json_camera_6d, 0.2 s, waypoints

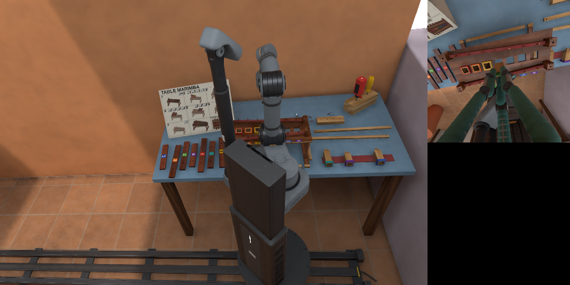R 266 -174 1503, 15 66 73, 88 -42 21, 13. Base. Camera 1329, -15 -67 -73
{"arm": {"position": [0.266, -0.174, 1.503], "rotation": [-0.444, -0.618, 0.649, 0.884, -0.420, 0.205], "gripper": 0.013}, "base": [0.000, 0.000, 0.000]}

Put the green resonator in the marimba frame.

{"arm": {"position": [0.265, -0.163, 1.515], "rotation": [-0.436, -0.622, 0.650, 0.888, -0.415, 0.200], "gripper": 0.000}, "base": [0.000, 0.000, 0.000]}
